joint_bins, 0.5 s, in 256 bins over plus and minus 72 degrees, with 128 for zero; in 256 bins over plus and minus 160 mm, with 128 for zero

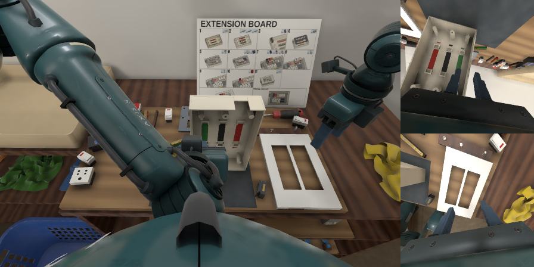R joints 87 67 -84 117 90 -94 20, 398 -294 162, 0 -1 -100, 49 -87 1, 60. L joints 107 2 -114 136 47 -101 -42, 358 12 177, 81 0 -58, 0 100 0, 30. Torso joints 381. Base. Head 0 49. Camera 107 0 506, 66 0 -75, 0 -100 0

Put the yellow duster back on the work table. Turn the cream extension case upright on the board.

128 128 128 128 128 128 128 139 126 134 118 122 116 139 123 70 128 128 128 128 128 128
